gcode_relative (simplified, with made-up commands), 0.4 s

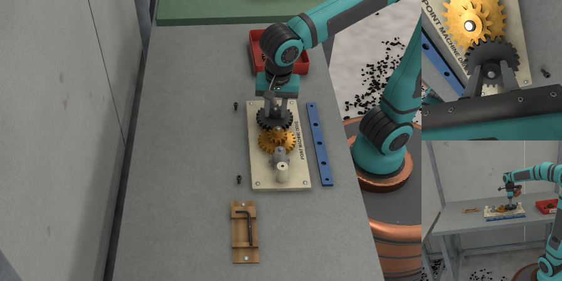R 448 241 64, 0 0 -100, 100 0 0, 32. Camera 469 1198 971, 11 -67 -73, -99 -13 -4

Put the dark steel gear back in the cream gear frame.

G91 G1 X0.6 Y-0.8 Z-1.5 A0.0 B0.0 C0.0 S43.8
